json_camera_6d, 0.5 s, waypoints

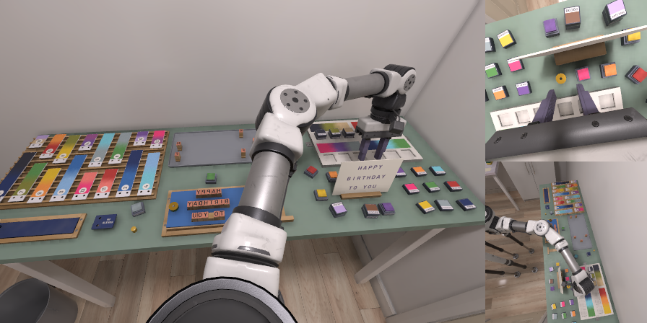R 385 -17 685, 2 84 55, -100 6 -6, 40. Base. Head -13 48. Camera 570, 0 -67 -74
{"arm": {"position": [0.385, -0.017, 0.685], "rotation": [0.082, 0.544, -0.835, -0.996, 0.063, -0.057], "gripper": 0.040}, "base": [0.000, 0.000, 0.000], "head": [-0.221, 0.836]}

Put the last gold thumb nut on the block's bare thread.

{"arm": {"position": [0.397, 0.027, 0.704], "rotation": [0.080, 0.547, -0.833, -0.997, 0.064, -0.054], "gripper": 0.040}, "base": [0.000, 0.000, 0.000], "head": [-0.221, 0.836]}
